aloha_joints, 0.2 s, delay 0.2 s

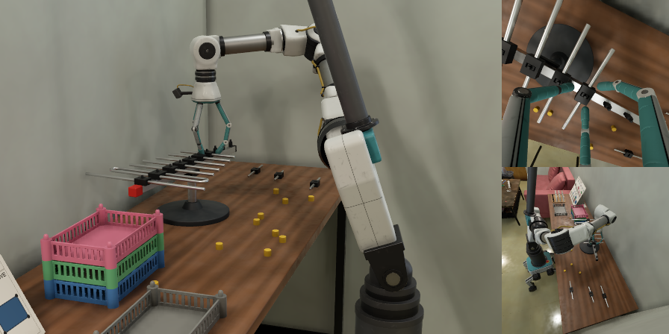R joints 8 126 17 103 -55 85 -51, 513 -351 168, 0 0 -100, -31 -95 0, 47, tips 0 -29 200, 26 15 200, -26 15 200. Torso joints 127. Base. Camera 140 1525 597, 13 -96 -24, -99 -13 0
[0.137, 2.195, 0.301, 1.802, -0.968, 1.490, -0.891, 0.27, 0.000, -0.029, 0.200, 0.026, 0.015, 0.200, -0.026, 0.015, 0.200, 0.127, 0.000, 0.000, 0.000]

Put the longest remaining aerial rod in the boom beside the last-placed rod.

[0.144, 2.214, 0.298, 1.661, -0.941, 1.571, -0.948, 0.30, 0.000, -0.033, 0.200, 0.027, 0.016, 0.200, -0.027, 0.016, 0.200, 0.127, 0.000, 0.000, 0.000]
